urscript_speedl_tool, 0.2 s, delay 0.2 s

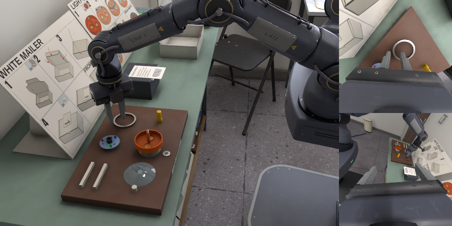R 149 352 1142, -34 43 -83, -90 -40 16, 110. L -186 611 795, 0 100 0, 88 0 47, 27. Base. Camera 670, -3 61 80, 100 5 0

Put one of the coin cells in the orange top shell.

speedl(in_tool([0.000, 0.000, 0.000, 0.00, 0.00, 0.00]), a=5) # right
rq_move(0) # right
speedl(in_tool([-0.008, 0.001, 0.001, -0.01, -0.01, -0.38]), a=5) # left
rq_move(192) # left
set_base([0.000, 0.000, 0.00])
